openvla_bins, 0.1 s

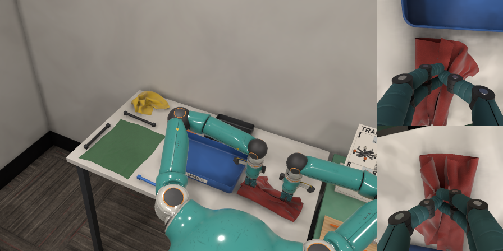R 385 274 1410, 7 62 78, -48 71 -52, 0, tips 0 -5 145, 12 3 147, -12 4 147. L 257 226 1457, 7 61 79, 44 -73 53, 0, tips 0 6 144, 12 -2 146, -12 -2 146. Base. Camera 1163, 5 -77 -64

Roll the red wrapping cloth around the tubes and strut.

128 128 128 128 128 128 0 128 128 128 128 128 128 128 128 128 131 125 131 126 129 130 1 128 128 128 128 128 128 128 128 128 128 128 128
